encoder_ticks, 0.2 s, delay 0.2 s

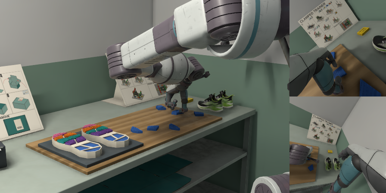R joints 72 48 -49 120 -130 96 -125, 651 -183 333, 0 0 -100, 100 0 0, 119, tips 21 -14 152, 30 130 154, 6 130 155. L joints 77 24 -88 85 32 -79 91, 776 25 23, -1 0 -100, -93 -37 1, 22, tips 24 -28 133, 25 -88 135, 9 -54 93. Torso joints 555. Base. Camera -872 719 539, 92 -30 -24, -31 -95 0
2866,2593,1490,3416,566,3141,621,119,21,-14,152,30,130,154,6,130,155,2919,2317,1046,3011,2414,1144,3082,22,24,-28,133,25,-88,135,9,-54,93,555,0,0,2048

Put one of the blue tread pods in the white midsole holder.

2866,2593,1490,3415,566,3140,621,119,21,-14,152,30,130,154,6,130,155,2915,2314,1045,3005,2410,1149,3083,14,24,-33,133,25,-80,135,9,-55,93,556,0,0,2048
